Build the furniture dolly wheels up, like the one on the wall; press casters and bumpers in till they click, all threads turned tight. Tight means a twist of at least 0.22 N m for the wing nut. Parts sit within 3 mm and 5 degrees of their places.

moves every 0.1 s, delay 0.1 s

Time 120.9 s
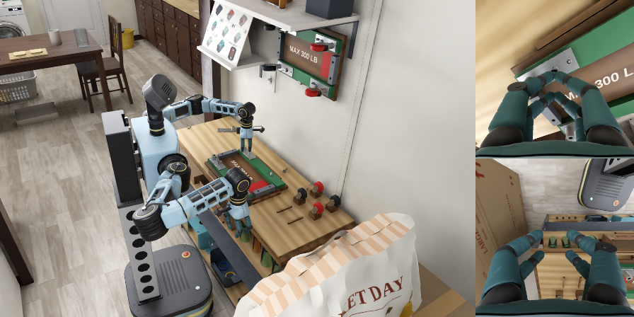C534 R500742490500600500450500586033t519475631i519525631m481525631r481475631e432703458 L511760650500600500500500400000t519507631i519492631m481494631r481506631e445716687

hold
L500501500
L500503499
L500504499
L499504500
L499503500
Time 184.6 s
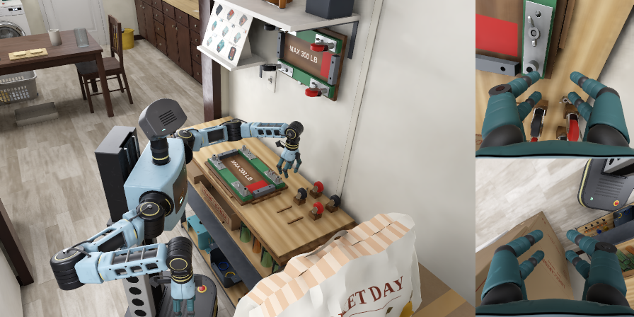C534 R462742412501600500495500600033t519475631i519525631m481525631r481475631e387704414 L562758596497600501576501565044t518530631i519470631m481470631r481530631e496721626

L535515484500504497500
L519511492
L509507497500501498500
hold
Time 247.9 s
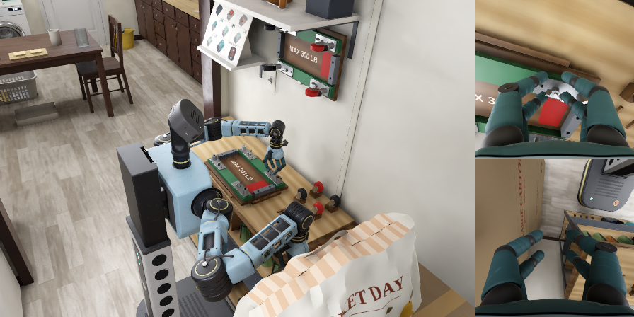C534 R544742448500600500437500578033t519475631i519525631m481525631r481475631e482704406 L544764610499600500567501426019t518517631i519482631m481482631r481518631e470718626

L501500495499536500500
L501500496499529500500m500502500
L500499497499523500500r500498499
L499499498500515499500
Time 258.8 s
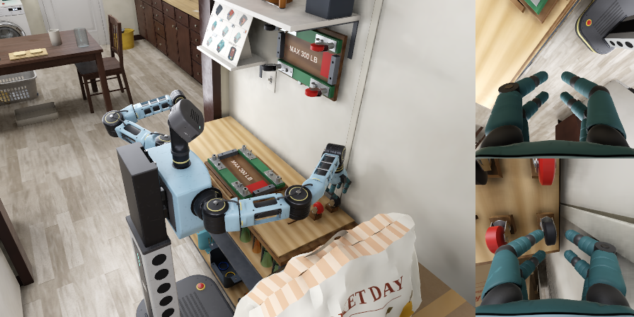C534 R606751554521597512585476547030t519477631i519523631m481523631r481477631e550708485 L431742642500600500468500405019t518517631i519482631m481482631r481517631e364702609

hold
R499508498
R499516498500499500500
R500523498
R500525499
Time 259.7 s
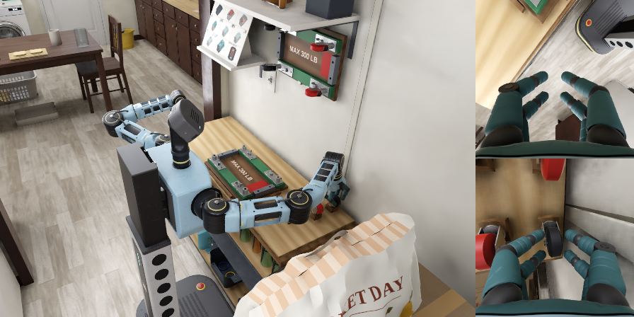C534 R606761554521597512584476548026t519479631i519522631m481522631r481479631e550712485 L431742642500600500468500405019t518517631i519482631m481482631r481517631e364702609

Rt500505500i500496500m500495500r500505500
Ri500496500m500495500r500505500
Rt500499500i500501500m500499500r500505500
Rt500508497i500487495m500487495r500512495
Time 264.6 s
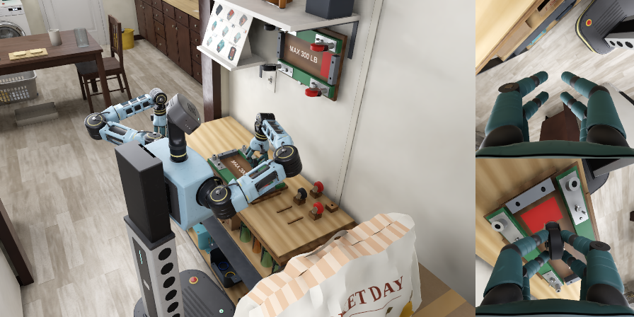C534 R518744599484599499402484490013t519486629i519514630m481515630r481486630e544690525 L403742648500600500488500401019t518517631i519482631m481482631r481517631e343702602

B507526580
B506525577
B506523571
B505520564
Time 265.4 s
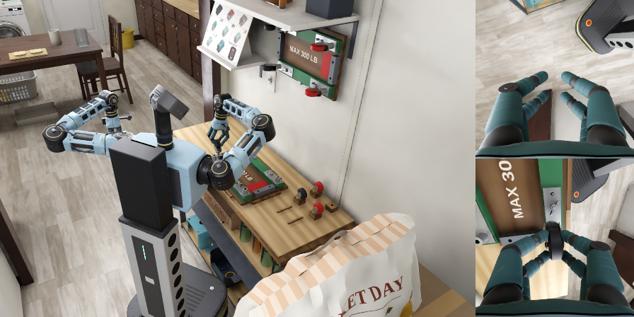C534 R473744640486599493413484454013t519486629i519514630m481515630r481486630e526690581 L348742642500600500526500403019t518517631i519482631m481482631r481517631e311702577

hold
hold
hold
hold
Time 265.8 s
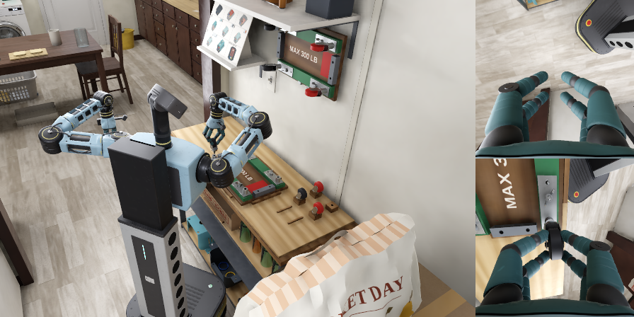C534 R470744642486599493414484452013t519486629i519514630m481515630r481486630e523690584 L345741640500600500529500404019t518517631i519482631m481482631r481517631e309702575

hold
hold
hold
hold
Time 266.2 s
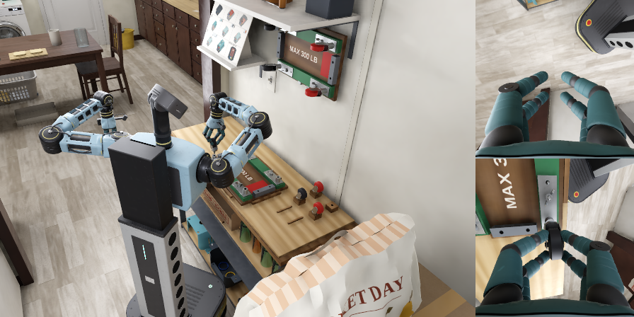C534 R470744642486599492414484452013t519486629i519514630m481515630r481486630e523690585 L345742641500600500529500404019t518517631i519482631m481482631r481517631e309702575

hold
hold
R499501500
R498503500500499500500
hold
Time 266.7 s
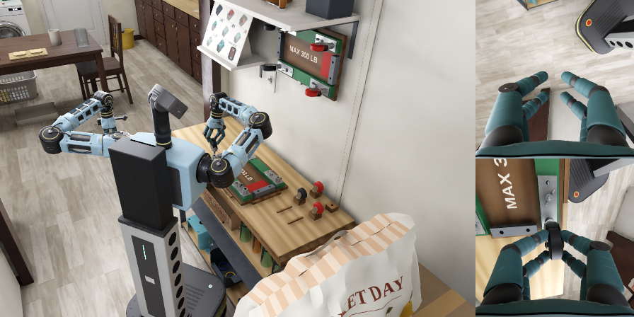C534 R470744642486599492414484452013t519486629i519514630m481515630r481486630e523690585 L345742641500600500529500404019t518517631i519482631m481482631r481517631e309702575

hold
hold
hold
R501500499
R500502499500501499500
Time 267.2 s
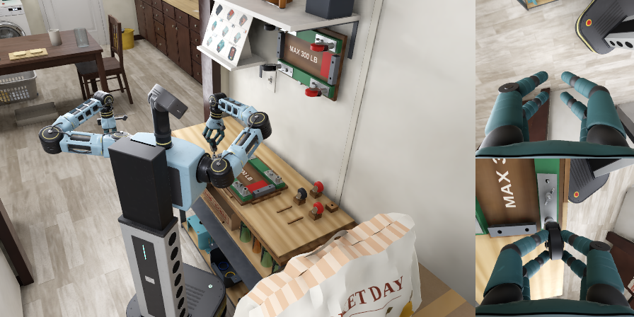C534 R469745643486599492414484451013t519486629i519514630m481515630r481486630e523690585 L345742641500600500529500404019t518517631i519482631m481482631r481517631e309702575

R500504499500502499500
R500506499500502498500
R500506499
R500507498
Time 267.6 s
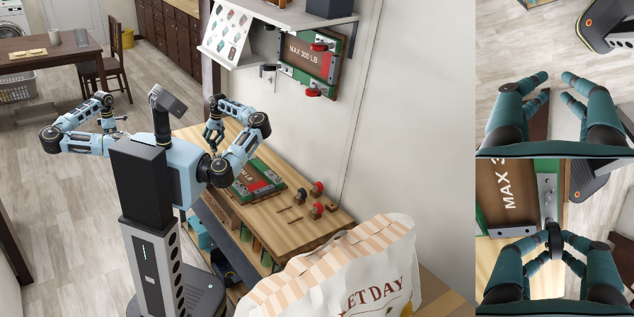C534 R469746643487599492413485453013t519486629i519514630m481515630r481486630e522690585 L345742641500600500529500404019t518517631i519482631m481482631r481517631e309702575

R500507498
R500507498
R501506499
R501506499
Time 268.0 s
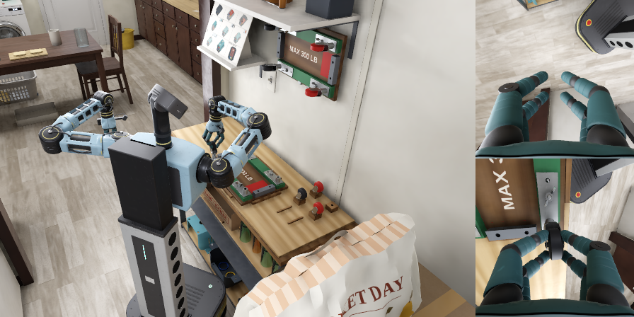C534 R469749643488599492413485453013t519486629i519514630m481515630r481486630e522691586 L345742641500600500529500404019t518517631i519482631m481482631r481517631e309702575

R501506499
R501507499
R500507499
R500505498
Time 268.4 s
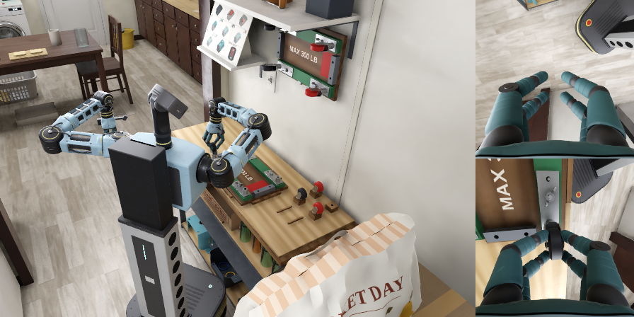C534 R469751643488599492413485453013t519486629i519514630m481515630r481486630e523692586 L345742641500600500529500404019t518517631i519482631m481482631r481517631e309702575

hold
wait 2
R501504499
R501507499
R501509499
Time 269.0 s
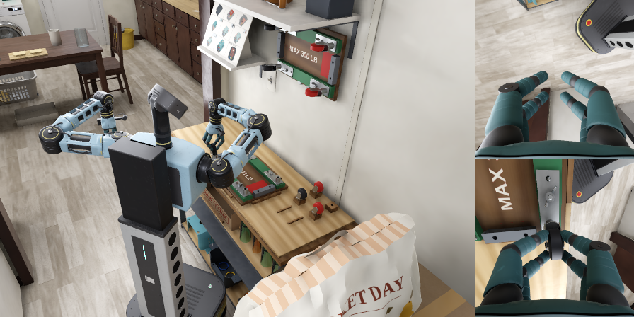C534 R469752643488599493413486453012t519486629i519514630m481515630r481486630e523693586 L345742641500600500529500404019t518517631i519482631m481482631r481517631e309702575

R501512499
hold
R500510499
R500505499
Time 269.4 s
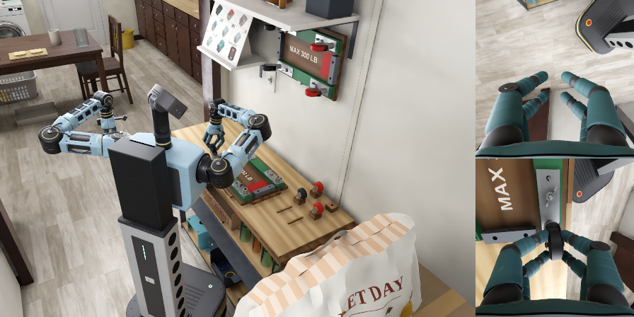C534 R469752643488599493413486453012t519486629i519514630m481515630r481486630e523693586 L345742640500600500529500404019t518517631i519482631m481482631r481517631e309702575

R500500499
R501498499
R501496499
hold
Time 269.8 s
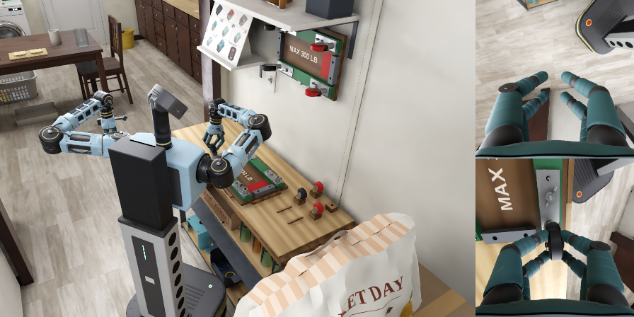C534 R469752643488599493413486453012t519485629i519514630m481515630r481486630e523693586 L345742641500600500529500404019t518517631i519482631m481482631r481517631e309702575

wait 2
R500498499
R501499499t499532480i500456464m500455463r500545462
R501500499t500512495i500482491m500481491r500519491
Rt500499500i500501500m500501500r500499500
Rt500497500i500503500m500503500r500497500
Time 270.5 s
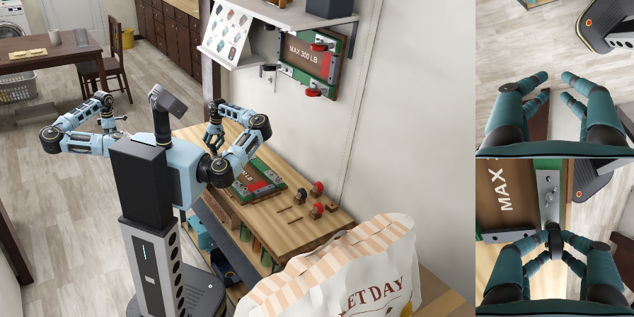C534 R469752642487599493413485453013t519485629i519515630m481515630r481486630e523693586 L345741641500600500529500404019t518517631i519482631m481482631r481517631e309702575

Rt500496500i500504500m500504500r500496500
hold
Ri500502500
Rm500502500r500496500
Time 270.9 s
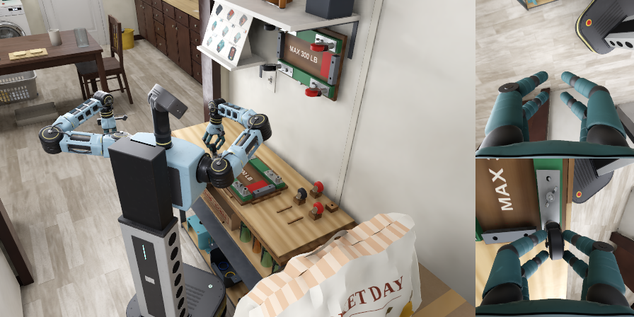C534 R469752643488599492413485453022t519481630i519519630m481520630r481482631e523693586 L345742641500600500529500404019t518517631i519482631m481482631r481517631e309702575

R500498498t500498500i500502500m500503500
R500490498t500497501i500503501r500496500
R500481498i500503501
R501472499t500498501
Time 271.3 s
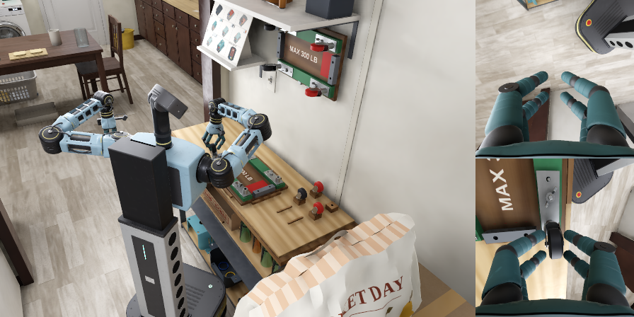C534 R469751643488599492413485453027t519478630i519521630m481522630r481478631e523693586 L345742641500600500529500404019t518517631i519482631m481482631r481517631e309702575

R504468496500497500500m500501501
R516474488501486500500
R531484476501473499500
R549494463501458499500
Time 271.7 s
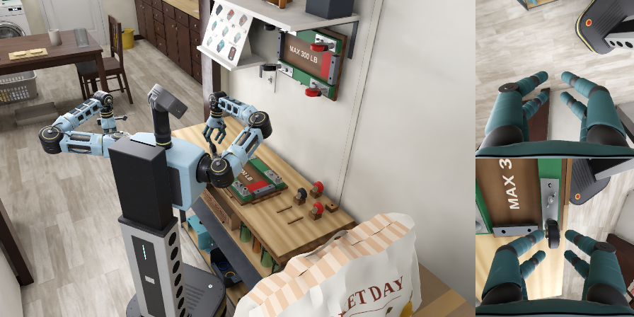C534 R471742641488599492417486446029t519477631i519523631m481523631r481477631e523689584 L345742641500600500529500404019t518517631i519482631m481482631r481517631e309702575

R562500454502446498500i500501500
R569504448502439498500
R572505446502436498500
R572506445502436499500e541515436
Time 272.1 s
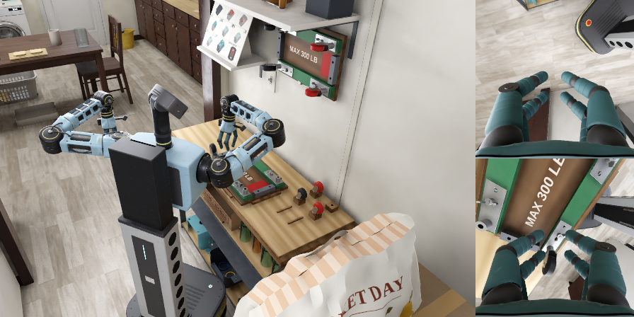C534 R491742627495599490459489409030t519477631i519523631m481524631r481477631e536691572 L345742641500600500529500404019t518517631i519482631m481482631r481517631e309702575

R573507445502436499500e536517430
R573508444502436499500e530520424
R573509444502435500500e523524420
R573509444502435500500
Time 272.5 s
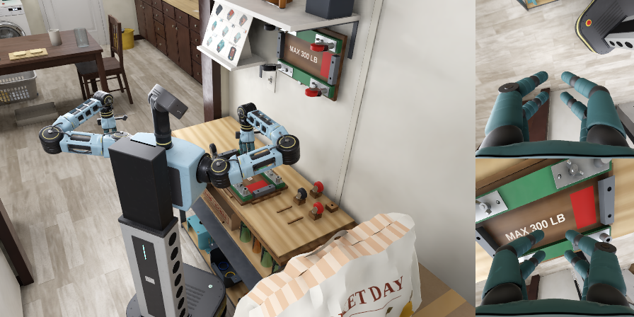C534 R514744610502600493528493404030t519477631i519524631m481524631r481477631e549697550 L345742641500600500529500404019t518517631i519482631m481482631r481517631e309702575

R572509444501435501500
R572509444501436501500
R572509445501436501500
R573509445501436501500
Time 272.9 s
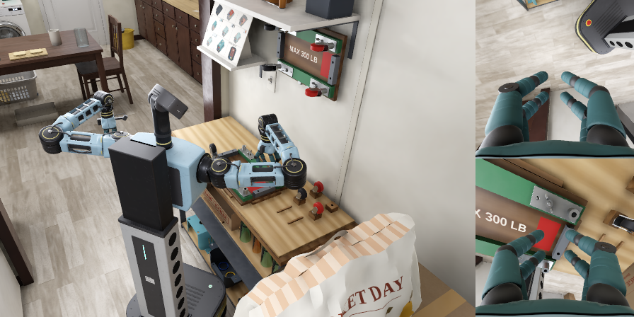C534 R537747592503600498584496446030t519477631i519524631m481524631r481477631e552706523 L345742641500600500529500404019t518517631i519482631m481482631r481517631e309701575

R573510445500436501500
R570510446499439501500
R565509450499443501500e483515467
R552507460499454501500
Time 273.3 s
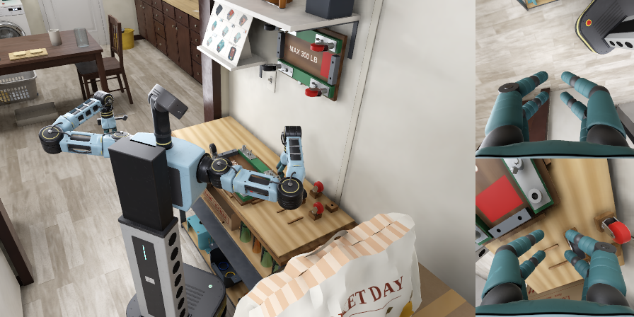C534 R560750575501600501599499512030t519477631i519524631m481524631r481477631e546713503 L345741640500600500529500404019t518517631i519482631m481482631r481517631e309701575

R538505470499465501500
R522503482499479500500
R511502491
hold
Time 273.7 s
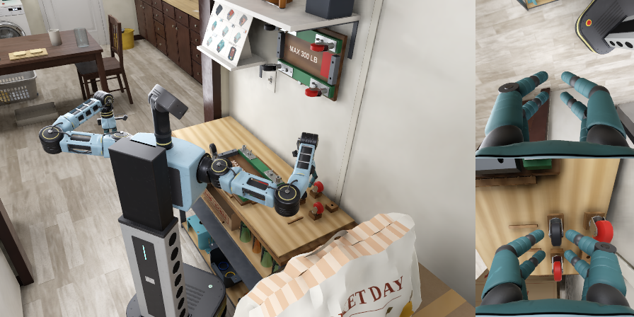C534 R572751566499600501588500548030t519477631i519524631m481524631r481477631e543715498 L345741640500600500529500404019t518517631i519482631m481482631r481517631e309702575

hold
hold
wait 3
R499499501
hold
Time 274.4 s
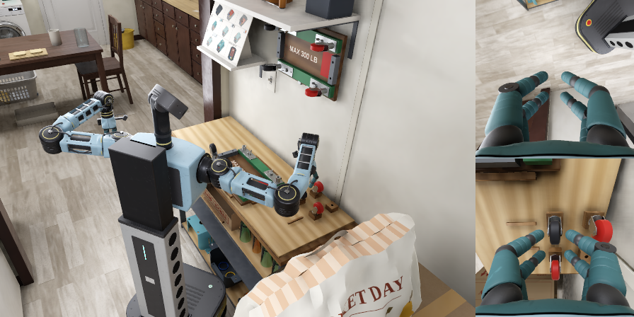C534 R572752565500600500587500549030t519477631i519524631m481524631r481477631e543715497 L345741640500600500529500404019t518517631i519482631m481482631r481517631e309702575

hold
hold
hold
R500513500
R500525500500499500500
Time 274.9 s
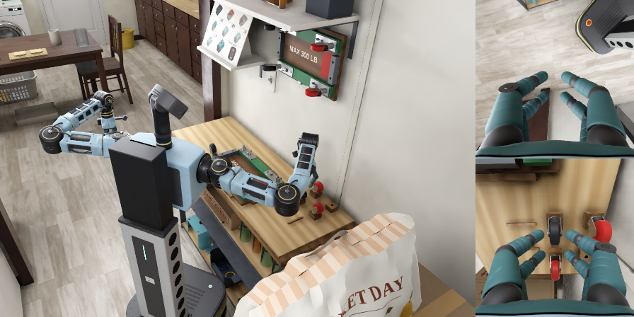C534 R572752566500600500587500549030t519477631i519524631m481524631r481477631e543715498 L345741640500600500529500404019t518517631i519482631m481482631r481517631e309702575

R500531499
R499527499t500504500i500496500m500494499r500504500
R499517499
Rt500504500i500496500
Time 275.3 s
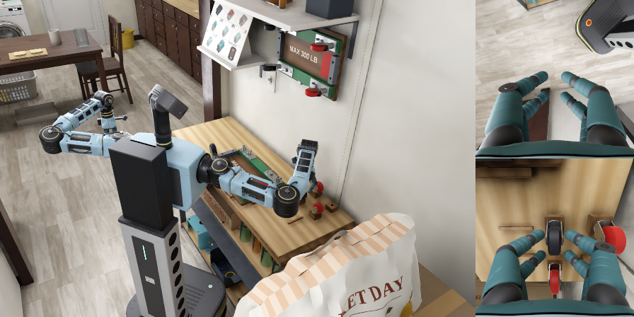C534 R572760566500600500587500550027t519479631i519522631m481521631r481478631e542716497 L345741640500600500529500404019t518517631i519482631m481482631r481517631e309702575

Rt500504500i500496500m500495500r500504500
Rt500504500i500496500r500504500
Rt500504500i500496500m500496500
Rt500505500i500496500m500501500r500501500
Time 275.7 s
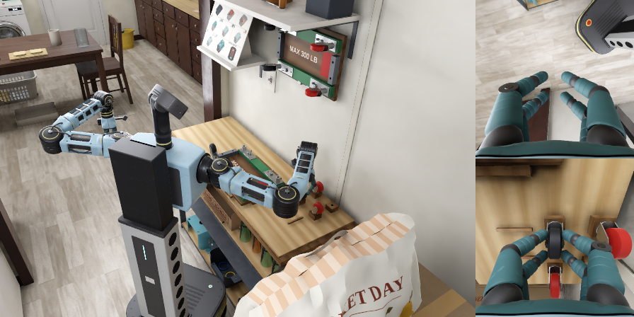C534 R572762566500600500587500550017t519484631i519518631m481516631r481482631e542716496 L345741640500600500529500404019t518517631i519482631m481482631r481517631e309702575

Rt500508497i500487495m500487495r500513495
Rt499525486i500462476m500462476r500537477
Rt499537471i500449451m500449451r500550453
R500498500t500539468i500448444m500449444r500551446
R500490500t500538469m500449443r500550447
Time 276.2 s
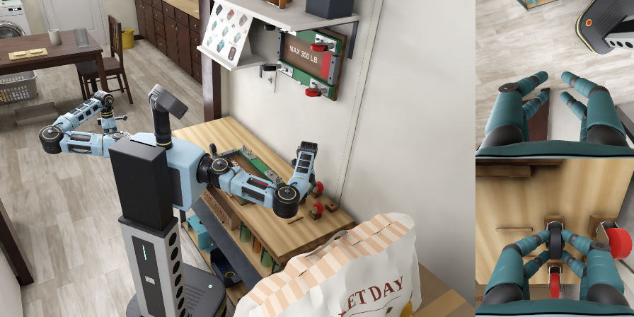C534 R572762566500600500587500550012t518487629i519516630m481515630r481486629e542716496 L345741640500600500529500404019t518517631i519482631m481482631r481517631e309702575

R499481500t500537471r500549448
R498477501500501500500
R495477505500505500500
R484479523500521500500
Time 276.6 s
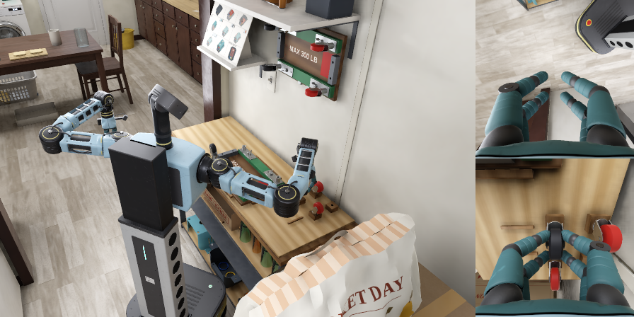C534 R572757566500600500587500550012t519488629i519516630m481515630r481486629e543715497 L345741640500600500529500404019t518517631i519482631m481482631r481517631e309702575

R471481542500539500500
R460484559500554500500
R454487567500562500500
R452488571500565500500
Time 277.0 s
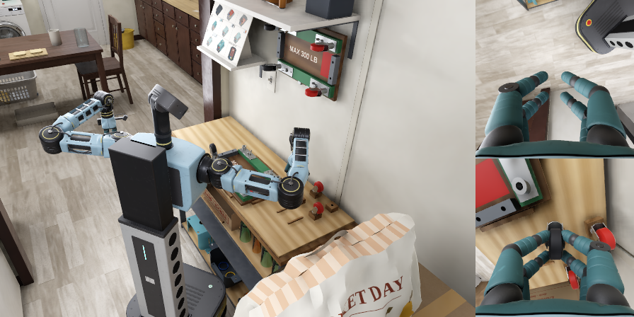C534 R564751579500600500599500510012t519488629i519516630m481515630r481486629e547712504 L345741640500600500529500404019t518517631i519482631m481482631r481517631e309702575

R450490571500566500500e513478565
R450490571501566500500e508477569
R451491571501566500500e502477569
R451491571501567500500e495478573
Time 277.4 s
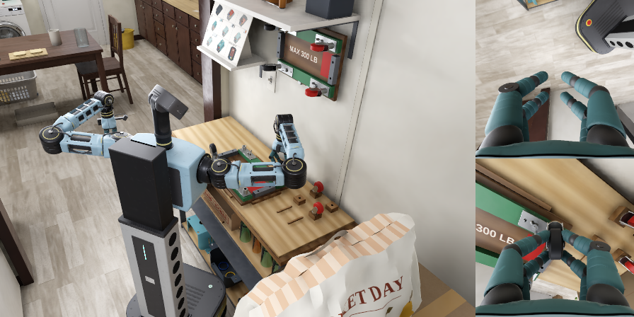C534 R548748602500600499581499441012t519488629i519516630m481515630r481486629e552706525 L345741641500600500529500404019t518517631i519482631m481482631r481517631e309702575

R451492571501567500500
R450493571501567500500
R450493571501566499500
R450494571501566499500
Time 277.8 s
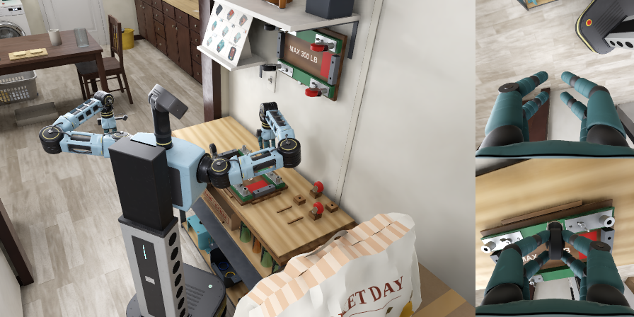C534 R533745626500600499520499402012t519488629i519516630m481515630r481486629e550700549 L345742641500600500529500404019t518517631i519482631m481482631r481517631e309702575

R451495571502566499500
R451496571502566500500
R452498569502565500500
R459500560501557500500
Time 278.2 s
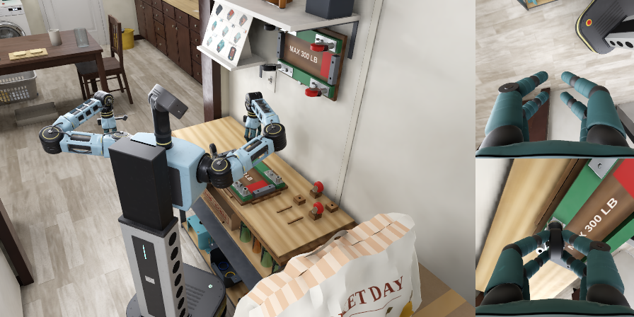C534 R517744649500600499450499414012t519488629i519516630m481515630r481486629e538696573 L345742641500600500529500404019t518517631i519482631m481482631r481517631e309702575

R467502548501545499500t500536472i500449443m500449442
R480503530502529499500
R490503515
R498502504502506500500
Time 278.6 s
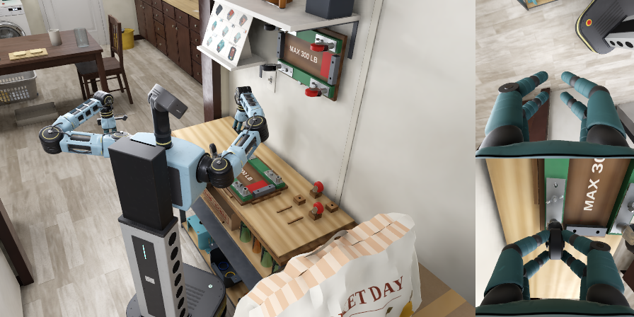C534 R507745664500600499415499447012t519487629i519516630m481514630r481486629e521696589 L345742641500600500529500404019t518517631i519482631m481482631r481517631e309702575

R501501500501502500500
hold
hold
R500499499
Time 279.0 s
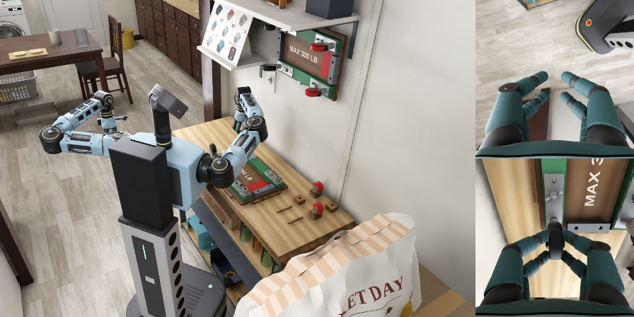C534 R507745665500600500414500449012t519487629i519516630m481514630r481486629e519697590 L345742641500600500529500404019t518517631i519482631m481482631r481517631e309702575

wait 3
R501499498
R501498497
hold
R501499498
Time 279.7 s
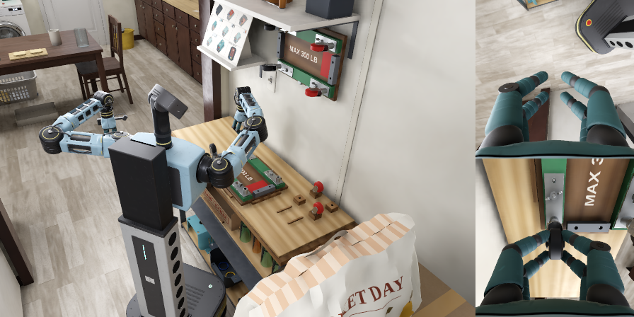C534 R507745665500600500414500449012t519487629i519516630m481514630r481486629e520697590 L345742641500600500529500404019t518517631i519482631m481482631r481517631e309702575

hold
hold
hold
R501500499500500501500
R501501499499499502500
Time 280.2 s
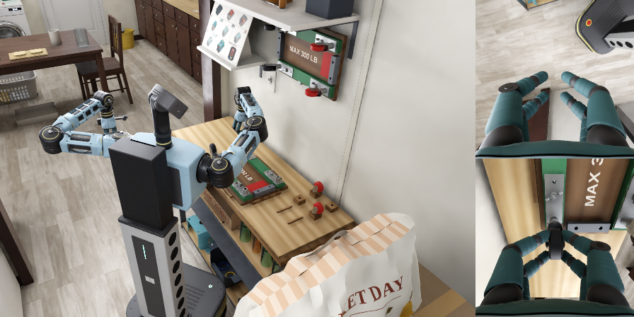C534 R507745665500600500414500449012t519487629i519516630m481514630r481486629e520697589 L345742641500600500529500404019t518517631i519482631m481482631r481517631e309702575

R502502499499498502500
R502503500499498503500
R502504500499498502500
R501505499
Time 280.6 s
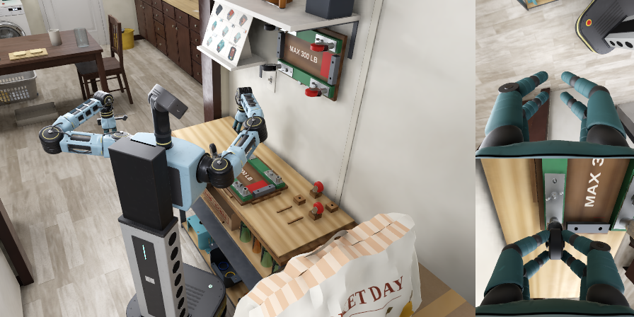C534 R507746665498600499415497448012t519487629i519516630m481514630r481486629e519697590 L345742641500600500529500404019t518517631i519482631m481482631r481517631e309702575

R500506499
R500507498
R501507499
R501507499
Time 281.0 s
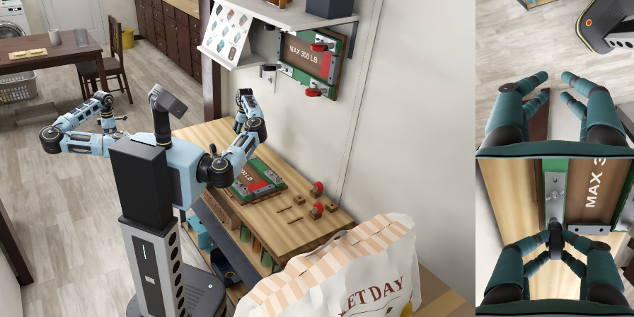C534 R507748665497600498415496447012t519487629i519516630m481514630r481486629e519699590 L345742641500600500529500404019t518517631i519482631m481482631r481517631e309702575

R501506499t500536473i500449442m500449441
R500506498
R500506498
R500507498
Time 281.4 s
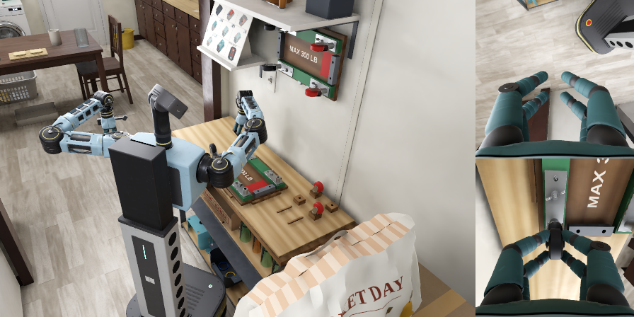C534 R508750665497600498415496447012t519487629i519516630m481514630r481486629e519700590 L345742641500600500529500404019t518517631i519482631m481482631r481517631e309702575

R500506498
hold
hold
hold
